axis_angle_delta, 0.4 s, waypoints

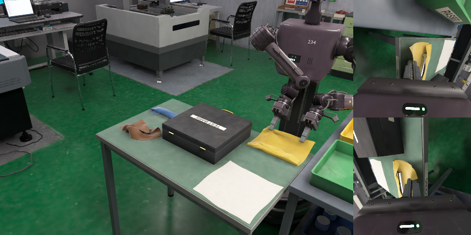R 408 -12 50, 66 -9 -74, -73 11 -67, 2. L 431 141 50, 66 -10 -74, 74 -11 67, 2. Base. Camera 1713 298 797, -73 -49 -48, -56 83 1

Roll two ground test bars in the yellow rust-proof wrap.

right position: 0.5 -0.1 1.0; rotation: -0.29 0.84 -0.45 0.5; gripper: 0.0
left position: 0.5 0.1 0.9; rotation: 0.43 0.88 -0.20 0.6; gripper: 0.0
base: 0.0 0.0 0.0
